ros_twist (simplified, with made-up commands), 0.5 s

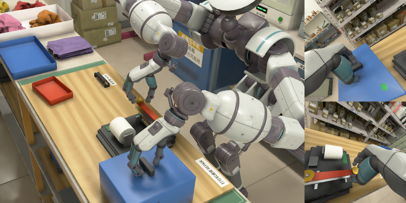R 671 74 988, 0 0 -100, 83 -56 0, 38, tips 23 29 153, 31 86 155, 6 87 154. L 846 406 998, 1 0 -100, -100 2 -1, 44, tips 21 -26 153, 29 -90 154, 6 -90 154. Base. Camera 1303 1100 1815, -46 -68 -57, -84 54 3

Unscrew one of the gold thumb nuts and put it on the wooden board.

right_twist: {linear: {x: -0.001, y: -0.001, z: -0.002}, angular: {x: 0.00, y: 0.00, z: -0.04}}
right_gripper: {position: 0.033}
right_thumb: {thumb_x: -0.001, thumb_y: 0.003, thumb_z: -0.001}
right_index: {index_x: 0.000, index_y: -0.006, index_z: 0.000}
right_middle: {middle_x: -0.001, middle_y: -0.004, middle_z: 0.001}
left_twist: {linear: {x: 0.000, y: 0.000, z: 0.000}, angular: {x: 0.00, y: 0.00, z: 0.00}}
left_gripper: {position: 0.044}
left_thumb: {thumb_x: 0.000, thumb_y: 0.000, thumb_z: 0.000}
left_index: {index_x: 0.000, index_y: 0.000, index_z: 0.000}
left_middle: {middle_x: 0.000, middle_y: 0.000, middle_z: 0.000}
cmd_vel: {linear: {x: 0.000, y: 0.000}, angular: {z: 0.000}}
